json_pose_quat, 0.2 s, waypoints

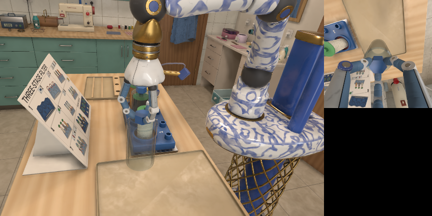R 542 200 266, 0 0 -100, 71 71 0, 30, tips 0 -23 145, 20 11 145, -20 11 145. Base. Camera 648 661 552, -28 -83 -49, -96 27 9
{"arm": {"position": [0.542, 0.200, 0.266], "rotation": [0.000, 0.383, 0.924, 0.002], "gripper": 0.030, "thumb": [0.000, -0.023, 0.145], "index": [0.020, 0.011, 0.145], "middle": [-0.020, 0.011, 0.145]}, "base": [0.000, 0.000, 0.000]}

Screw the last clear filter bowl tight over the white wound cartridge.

{"arm": {"position": [0.532, 0.164, 0.285], "rotation": [-0.002, 0.179, 0.984, -0.002], "gripper": 0.015, "thumb": [0.000, 0.000, 0.134], "index": [-0.010, -0.006, 0.125], "middle": [0.010, -0.006, 0.125]}}
